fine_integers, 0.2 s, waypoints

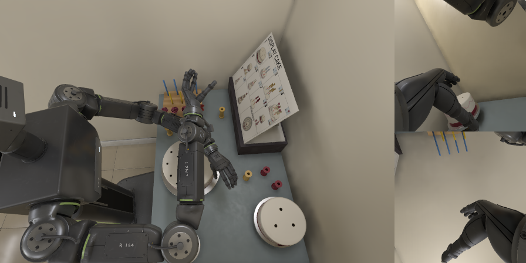R 547 164 461, 71 56 42, -49 83 -28, 81, tips 13 -10 103, 18 89 104, 3 90 105, -11 90 102, -24 88 86. L 539 -129 198, 7 -72 -69, -37 62 -69, 81, tips 13 10 103, 18 -89 104, 3 -90 105, -11 -90 102, -24 -88 86. Base. Camera 457 -283 953, 4 46 -89, 97 -23 -7
54748,16420,46052,-5341,10059,3145,8060,1265,-1049,10325,1773,8907,10424,333,8965,10526,-1053,8999,10215,-2367,8791,8572,53866,-12860,19807,5803,-27525,11998,8060,1262,1035,10330,1774,-8904,10425,335,-8954,10525,-1055,-9012,10210,-2368,-8788,8574,0,0,0

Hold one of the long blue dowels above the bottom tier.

54729,16620,46067,-5320,10053,3148,8060,1252,-1034,10330,1776,8898,10428,329,8961,10529,-1056,8989,10218,-2367,8783,8577,53796,-12762,19871,5785,-27514,12029,8060,1261,1035,10330,1774,-8904,10425,335,-8954,10525,-1055,-9012,10210,-2368,-8788,8574,859,4034,2
